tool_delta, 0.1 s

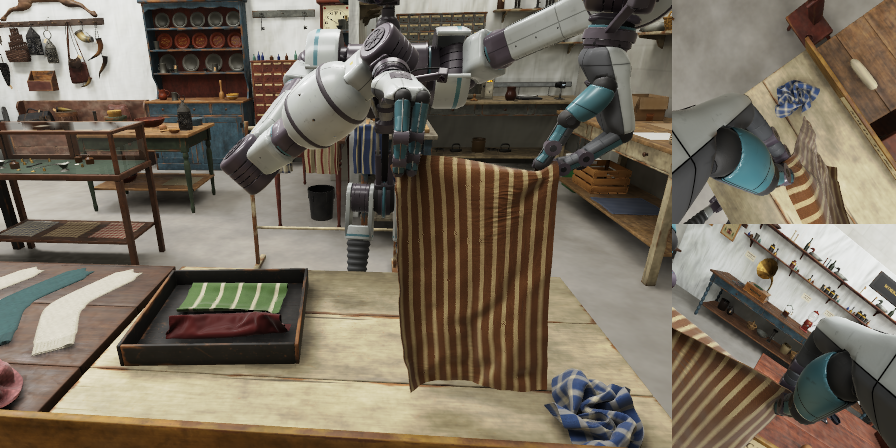R 110 168 684, -3 92 -39, -2 -39 -92, 0, tips 19 48 154, 26 64 155, 6 64 154. L 311 158 653, -70 71 7, -71 -70 8, 0, tips 22 -55 153, 29 -71 157, 6 -59 154. Base. Camera 1402, -1 36 93, 100 2 0

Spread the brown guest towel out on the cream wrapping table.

R503512492502499495500t505528489i503481492m501493496 L505500492499499500500t502477490i500524491m500506496 B500500500
